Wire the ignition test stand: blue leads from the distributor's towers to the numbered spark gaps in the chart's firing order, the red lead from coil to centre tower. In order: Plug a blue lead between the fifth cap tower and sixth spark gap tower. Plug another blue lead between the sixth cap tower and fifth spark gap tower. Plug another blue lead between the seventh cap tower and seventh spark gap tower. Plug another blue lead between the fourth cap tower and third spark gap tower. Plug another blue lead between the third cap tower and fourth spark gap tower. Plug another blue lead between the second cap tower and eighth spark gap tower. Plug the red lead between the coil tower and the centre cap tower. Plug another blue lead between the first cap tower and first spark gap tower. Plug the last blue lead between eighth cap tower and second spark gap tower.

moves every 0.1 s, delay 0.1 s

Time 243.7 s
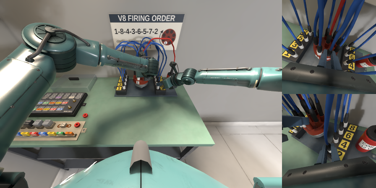C543 R530594377450563560577499564014e608534296 L504582384487563577599500517014e450519310 E500543

hold
R500499500 L500499500
hold
hold
R500499500500500500510 L500499500500500500510
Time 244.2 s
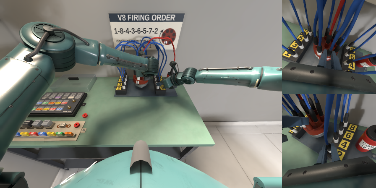C543 R530594377450563559577500564014e608533295 L503582383487563576599500517014e449519309 E500543

R500499500500500500505 L500499500500500500505
hold
hold
R501501500 L500500499
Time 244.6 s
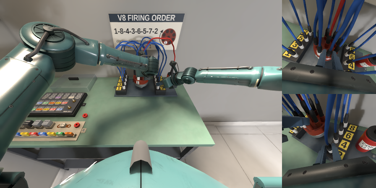C543 R530594377450563559577500564019e608533295 L504581384487564576599500517019e449519309 E500543

R503498496 L501496493
R506494492 L502490486
R509490488 L502486477e497483495
R512488485 L501484470500501501500
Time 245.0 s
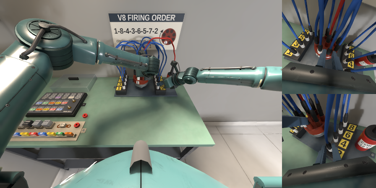C543 R531593375450563559577500564019e609532293 L504579381487563576599500517019e448517309 E500543

R515486481500501500500 L497483463500505501500
R516485478500502500525 L492483459500510500525
R516485477500504500500 L484485458499513500500e461477487
R515486476500506500500 L477489461499514500500e456480484
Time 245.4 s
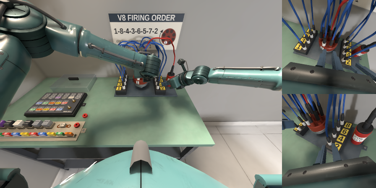C543 R537587367451563560578500563019e617530285 L503572365493563577600501509023e440508305 E500543

R514485476500506500500 L470493465499513500500e450486482
R513485475500506500500 L464495470499513500500e444493479
R511485474499506499500 L459498475499513500500e440499474
R508486473499506499500 L457500479499514500500e437505468
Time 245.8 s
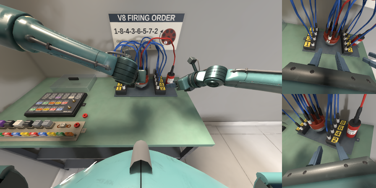C543 R544580357457563564583500556044e624530275 L491568350508564577599500489044e419501297 E500543

R503485474500507500500 L456501483500514500500e436511462
R499484474500507500500 L457502486500513500500e438523460
R495486478500505500500 L461503490499511500500e446530460
R492489483500504499500 L466503493499509500500e457532463
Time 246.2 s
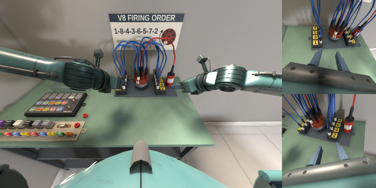C543 R545573345464564568588500547044e628530267 L472568342524564573595500469044e392507282 E500543

R492492489499503499500 L474502496500507500500e469529470
R492495492499502500500 L482502497500505500500e480523479
R496498496 L491502499
R499499499500501500500 L497501500500501500500
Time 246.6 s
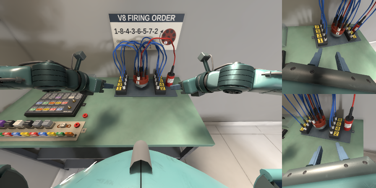C543 R542570339468564569591500543044e628528268 L461569339532564570591500458044e377519268 E500543

hold
hold
hold
hold
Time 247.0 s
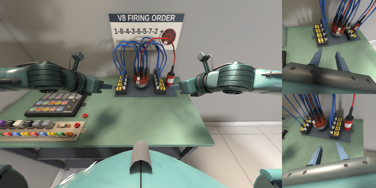C543 R542569339468564570591500542044e627527269 L460569339533564569590500457044e376520267 E500543

hold
hold
hold
hold
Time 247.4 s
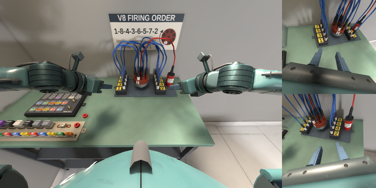C543 R542569339468564570591500542044e627527269 L460569339533564569590500457044e376520267 E500543

hold
hold
hold
hold
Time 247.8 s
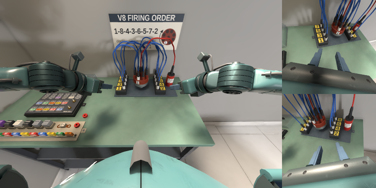C543 R542569339468564570591500542044e627527269 L460569339533564569590500457044e376520267 E500543

done
